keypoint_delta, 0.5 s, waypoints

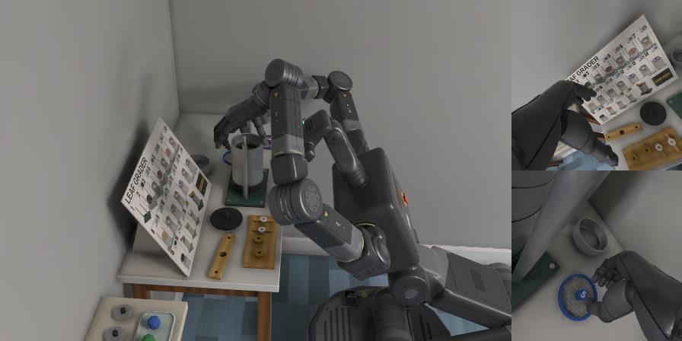R -75 1074 1628, -2 99 12, -99 0 -17, 27, tips 16 27 123, 21 68 125, 4 70 125, -12 72 121, -27 74 109. L -37 782 1209, 0 100 0, 100 0 -8, 96, tips 15 12 123, 21 -106 124, 4 -106 125, -13 -107 122, -28 -104 102. Base. Camera 1132, 0 59 81, 100 0 0

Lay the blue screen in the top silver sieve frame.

R499510501507500501495500498t500496501i500503500m500502500r500500500l500500500 L500500500500500500500501500 B500500500
